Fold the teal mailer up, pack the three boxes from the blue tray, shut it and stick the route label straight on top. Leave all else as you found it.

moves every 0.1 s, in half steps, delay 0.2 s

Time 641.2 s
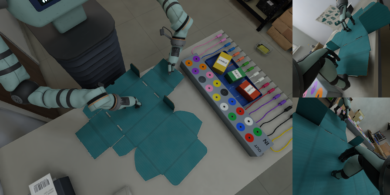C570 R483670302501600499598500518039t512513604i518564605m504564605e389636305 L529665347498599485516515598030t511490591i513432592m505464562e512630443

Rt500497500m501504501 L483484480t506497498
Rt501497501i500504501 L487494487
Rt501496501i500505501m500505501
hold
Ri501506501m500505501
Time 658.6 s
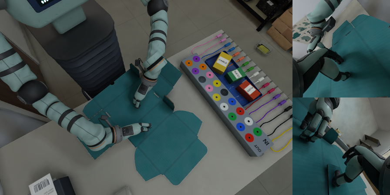C570 R498668276546588509587453517028t513511590i513567591m505536563e398634304 L494670310499600500547501588036t513483604i517435605m503433605e514629402

R467462468499500502500
R464466465499500504500
R467460465499500507500
R473444470498500509500
R482448480499500507500
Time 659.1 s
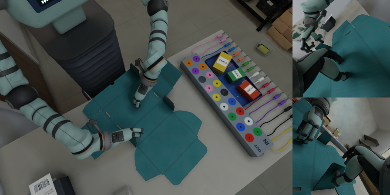C570 R489656268544589508588455517028t513511590i513567591m505536563e389630296 L495670310499600500547501588036t513483604i517435605m503433605e514629402

R494474492
hold
hold
hold
hold
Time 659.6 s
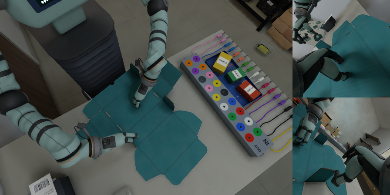C570 R485648264541591508589459518028t513511590i513567591m505536563e387627292 L494670310499600500547501588036t513483604i517435605m503433605e514629402

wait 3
R466500519500500503500
R430500538499500507500
R418498546499498507500
R416500548499498507500e417512522
R418500546499498507500e417508525
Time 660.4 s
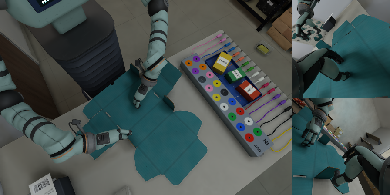C570 R475648269538592507591462518028t513511590i513567591m505536563e374630294 L495670310499600500547501588036t513483604i517435605m503433605e514629402

R418500546499498507500e417500525
R418500546501498508500e417494528
R418502546501500508500e418490531
R419506545500500510500e421488533
R426516543500498510500e429488535
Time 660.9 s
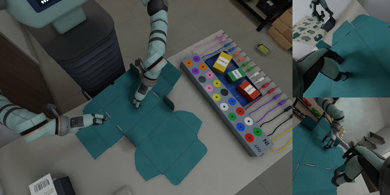C570 R452649282532595506593468519028t513511590i513567591m505536563e350630303 L494670310500600500547501588036t513483604i517435605m503433605e514629402

R452544530498498512500e459500534
R482574516497498516500e493514531
R499590507499500517500
R505588504499500514500
R506562505498500509500
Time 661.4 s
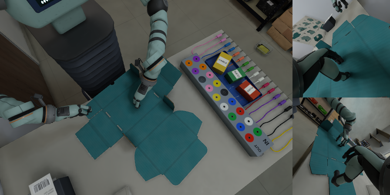C570 R438662290521598504596479520028t513511590i513567591m505536563e342632311 L494670310500600499547501588036t512483604i517435605m503433605e513629402

R508532506
R511512506
R512502507
R512502507
R512502507
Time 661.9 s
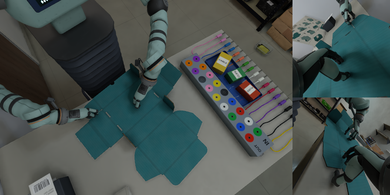C570 R439673292516599503597484520028t513511590i513567591m505536563e345634314 L494670310500600499547501588036t512483604i517435605m503433605e513629402

R509498505
R507492504
R507486504500500500500
R507480504t501501500
R511472506e503502497
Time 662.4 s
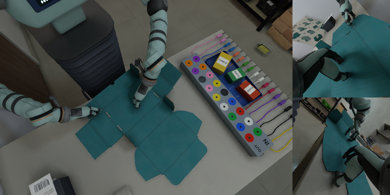C570 R440673293515599503597484520029t512510591i513567591m505536563e346635313 L494670310500600500547501588036t512484604i517436605m503433605e514629402

R514466509t502502500
R518462512
R519464515t503503499
R514478511
Rt503503499
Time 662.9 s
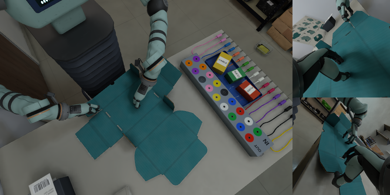C570 R442665295515599503597485520030t511510591i513567591m505536563e347634311 L494670310500600500547501588036t512484604i517436605m503433605e514629402

Rt503502499
Rt503502499
R503504500501500498500t504502499
R486518483503500490500
R468534466506500484500
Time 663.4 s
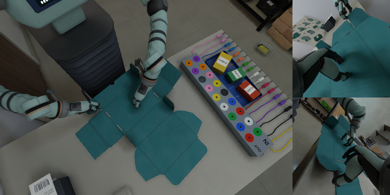C570 R443663295515599503597485520028t512511590i513567591m505536563e347634310 L494670310500600500547501588036t512484604i517436605m503433605e514629402

R478536477504502483500e479506537
R497530497501502486500t499498500e498516537
R512518510t498498501e506514524
R519506515t497498501e511512512
R517498514500500500500
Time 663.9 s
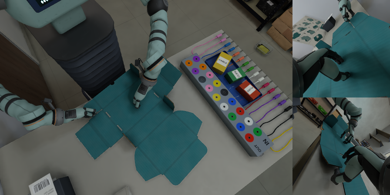C570 R439671292528596506594472519027t515513590i513567591m505536563e343636318 L494670310500600499547501588036t512483604i517435605m503433605e514629402

R515496510
R511486506501500498500
R509476505
R512466510501500496500
R520458517502500494500t499500500
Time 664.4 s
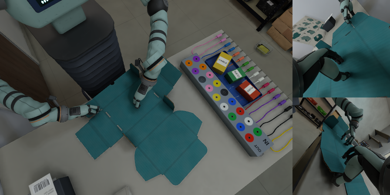C570 R442670295529596506594471519028t513511591i513567591m505536563e345636318 L494670310500600500547501588036t512483604i517435605m503433605e514629402

R528456523502500491500
R533460530503500487500
R536472532503500484500
R539486535504500483500t500500499e520522535
R538498536504500485500e525522539
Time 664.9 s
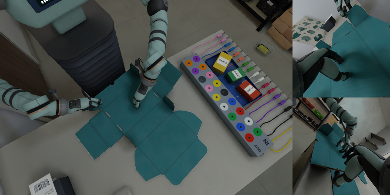C570 R449659301537593507591462519028t512511591i513567591m505536563e347638320 L494670310500600500547501588036t512483604i517435605m503433605e514629402

R537506533503500490500t501500499e524520533
R534516531t502500499e525516529
R531524528
R528528523t502500500
R522532518t502499500
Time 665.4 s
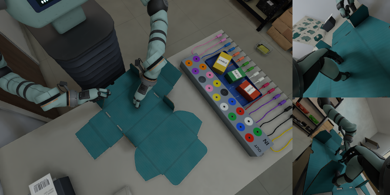C570 R458661310546588510587453518028t512512590i513567591m505536563e354643329 L494670310500600500547501588036t512483604i517435605m503433605e513629402

R515530513
R512526507
R507516504500500500500t500499500
hold
hold
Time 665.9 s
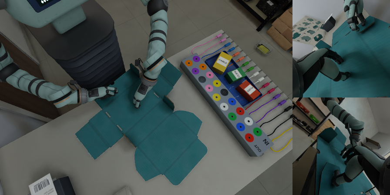C570 R462668314546588509587453518028t514511590i513567591m505536563e357645332 L494670310500600499547501588036t512483604i517435605m503433605e513629402

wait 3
Rt500498500
hold
hold
R501502498
R496484492
R487464484e487496487
R478456477e480492481
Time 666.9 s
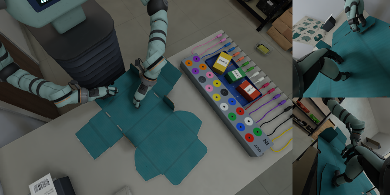C570 R462668314545589509587454518028t513511591i513567591m505536563e356644331 L494670310500600499547501588036t512483604i517435605m503433605e513629402

R471460469500500500500e475486474
R468464463500500503500e473480467
R467464462499500507500t500501500e472478461
R470452467498500509500
R478442474499500507500
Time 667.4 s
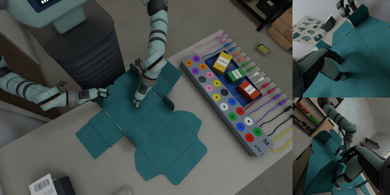C570 R454657307544589509587455518029t513510591i513567591m505536563e349640323 L494670310500600499547501588036t512483604i517435605m503433605e514629402

R489460485499500504500
hold
hold
hold
hold
